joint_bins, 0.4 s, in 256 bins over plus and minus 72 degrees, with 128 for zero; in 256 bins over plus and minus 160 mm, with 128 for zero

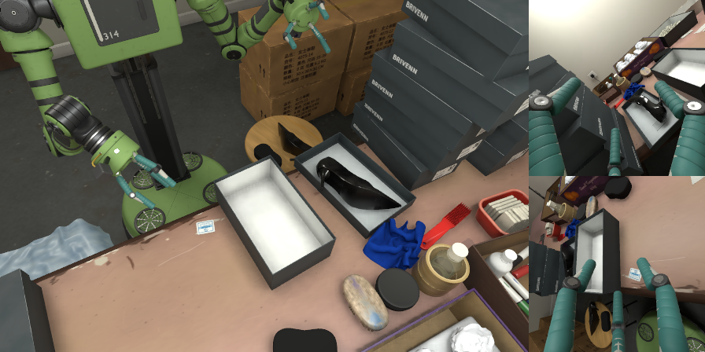R joints 22 7 -11 123 -151 91 7, 533 -73 979, 63 47 -62, 43 -87 -23, 64. L joints -15 18 66 138 88 -70 139, 373 405 1109, 97 -21 -7, -22 -95 -23, 102. Torso joints 731. Camera 1013 -82 1594, -53 29 -80, 47 88 0

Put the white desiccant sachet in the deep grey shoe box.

133 128 105 113 110 126 165 139 128 128 128 128 128 128 128 255 128
